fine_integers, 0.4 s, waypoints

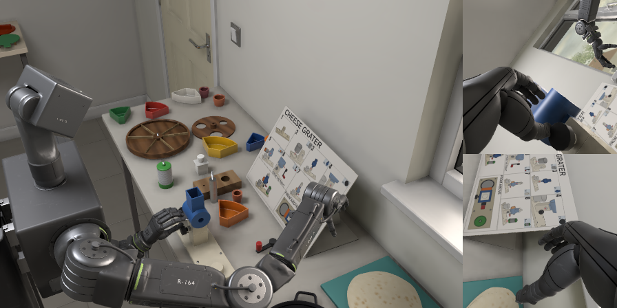R 702 -156 232, 30 -15 -94, 61 79 7, 72, tips 13 -3 105, 18 82 105, 3 81 105, -10 82 102, -24 82 89. L 371 143 116, 100 0 0, 0 28 -96, 35, tips 6 -17 104, 18 -64 105, 3 -64 105, -10 -64 102, -23 -66 92. Base. Camera 48 -900 1151, 35 73 -59, 90 -44 -2
70170,-15582,23189,9172,26520,-580,7191,1257,-300,10453,1770,8171,10542,340,8131,10527,-1045,8229,10223,-2372,8241,8872,37150,14289,11637,-9914,13319,-9971,3466,630,-1688,10362,1779,-6407,10529,337,-6421,10502,-1028,-6425,10237,-2325,-6634,9199,0,0,0

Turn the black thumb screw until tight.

70203,-15686,23138,9346,26471,-605,7115,1280,-258,10443,1763,8119,10524,337,8131,10573,-1049,8212,10225,-2368,8245,8916,37173,12578,9411,-10092,13205,-10184,3445,1534,-1585,10422,1776,-6425,10531,354,-6408,10493,-1024,-6384,10232,-2320,-6651,9198,5,32,-1
